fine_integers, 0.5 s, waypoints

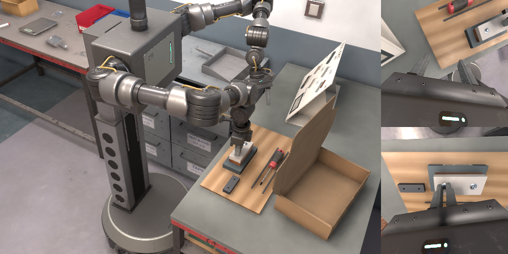R 500 -45 85, 0 -1 -100, -15 99 -1, 9. L 495 206 145, 32 -28 -90, -66 -75 0, 68. Base. Camera 813 -1037 1114, -35 66 -66, 88 47 0
50048,-4494,8527,-2323,31298,-86,916,49481,20578,14516,27383,-10286,6124,6771,0,0,0

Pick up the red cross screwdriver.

50005,-4524,9491,-2321,31299,-84,2218,49490,20576,14509,27933,-7214,5760,6771,5,0,-3
